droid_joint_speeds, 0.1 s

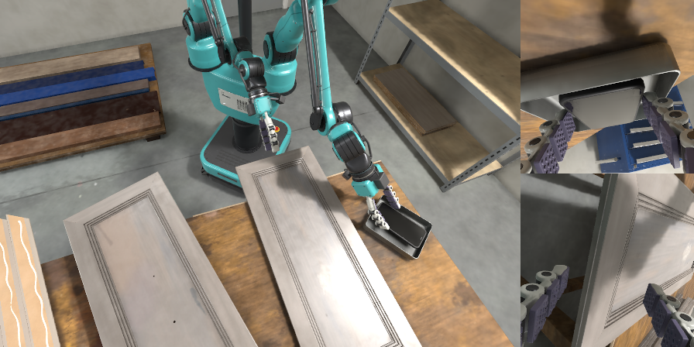R joints -57 23 147 -14 41 108, 396 311 48, 54 55 -64, 45 45 77, 77. L joints 42 35 137 -34 51 47, 465 721 44, 17 74 -65, -97 23 0, 69. Torso joints 14. Camera 864 475 722, -46 -20 -87, -42 91 2

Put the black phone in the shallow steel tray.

[0.00, 0.00, 0.00, 0.00, 0.00, 0.00, 0.34, 0.00, 0.06, 0.05, 0.00, 0.00, 0.00, 0.57, 0.000]
